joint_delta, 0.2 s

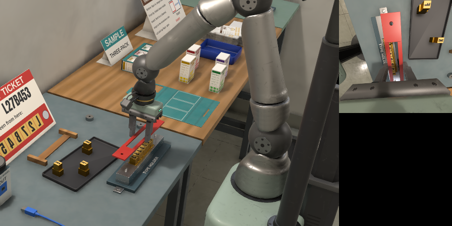R joints 8 13 11 128 -4 39 -80, 415 14 96, 0 0 -100, 100 -5 0, 41. Torso joints 462. Camera -136 1318 1006, 29 -81 -50, -92 -39 10

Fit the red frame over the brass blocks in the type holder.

R494499511528501474487490
